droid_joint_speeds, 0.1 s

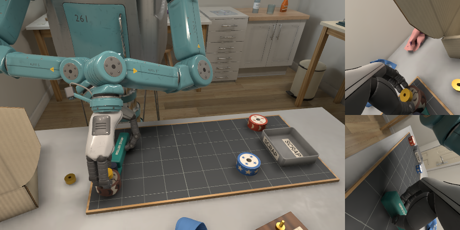R joints 58 6 -87 93 32 -49 -10, 405 143 31, 44 4 -90, -8 100 1, 21, tips 14 28 124, 21 64 125, 3 64 124. L joints 35 18 -38 103 3 -91 50, 529 154 62, 0 1 -100, -97 -22 0, 32, tips 15 -24 124, 24 -70 125, 6 -70 125. Torso joints 316. Base. Camera 837 342 451, -81 -11 -58, -14 99 1

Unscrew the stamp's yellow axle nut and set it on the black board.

[-0.02, 0.00, -0.01, -0.04, -0.01, 0.04, -0.01, 0.93, 0.000, 0.000, 0.000, 0.000, 0.000, 0.000, 0.000, 0.000, 0.000, 0.28, 0.71, -0.20, -0.25, 1.87, 1.20, -2.06, 0.67, 0.000, 0.000, 0.000, 0.000, 0.000, 0.000, 0.000, 0.000, 0.000, 0.012, 0.000, 0.000, 0.00]
